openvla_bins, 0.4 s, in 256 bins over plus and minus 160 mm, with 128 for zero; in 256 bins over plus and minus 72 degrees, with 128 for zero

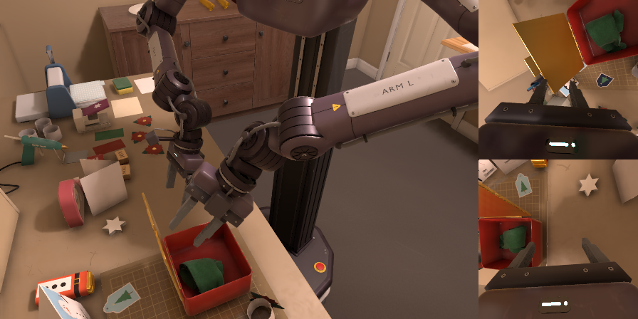R -153 85 870, -24 90 36, -50 -43 75, 94. L -93 128 626, -63 71 30, 77 60 21, 44. Base. Camera 747, 2 -77 -64

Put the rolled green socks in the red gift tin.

54 150 142 136 130 137 219 101 102 132 153 105 103 101 128 128 128
